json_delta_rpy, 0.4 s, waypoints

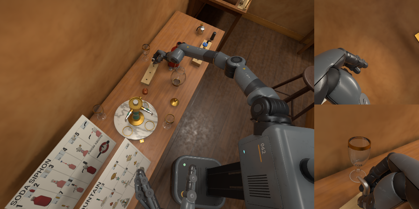R 538 -717 78, 49 12 -86, 24 -97 0, 7, tips 16 35 123, 24 58 125, 6 59 125, -13 42 59. L 476 54 617, 20 -98 7, -98 -20 -2, 96, tips 17 13 122, 29 -106 123, 6 -107 125, -18 -107 121. Base. Camera 537 83 1012, -5 -44 -90, -99 -9 10

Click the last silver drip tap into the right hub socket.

{"right": {"position": {"x": -1.2, "y": 3.0, "z": 13.0}, "rotation": {"roll": 3.9, "pitch": 1.8, "yaw": -3.4}, "grip": 0.00, "thumb": {"thumb_x": 2.0, "thumb_y": 13.0, "thumb_z": -4.0}, "index": {"index_x": -1.0, "index_y": -6.0, "index_z": -2.0}, "middle": {"middle_x": 0.0, "middle_y": -7.0, "middle_z": -3.0}, "ring": {"ring_x": 0.0, "ring_y": -1.0, "ring_z": 1.0}}, "left": {"position": {"x": 0.4, "y": 0.4, "z": -0.6}}}
